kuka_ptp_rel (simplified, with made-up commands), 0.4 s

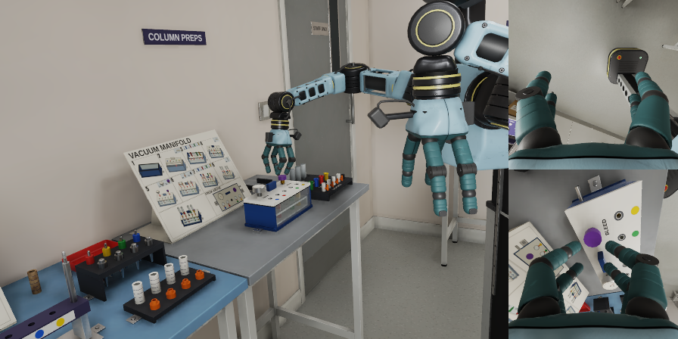R joints 112 59 -118 97 -79 70 85, 521 -286 141, 13 11 -99, -63 78 0, 32, tips 19 -24 131, 19 24 131, -19 24 131, -19 -24 131. L joints 111 104 -82 127 -76 116 -65, 291 417 265, 0 0 -100, 0 -100 0, 112, tips 19 66 131, 19 -66 131, -19 -66 131, -19 66 131. Torso joints 731. Base. Camera 510 972 451, 7 -97 -23, -99 -5 -9

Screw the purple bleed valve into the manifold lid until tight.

R: PTP_REL {A1 -4.43, A2 -1.47, A3 5.01, A4 -4.77, A5 5.21, A6 7.00, A7 -49.89}
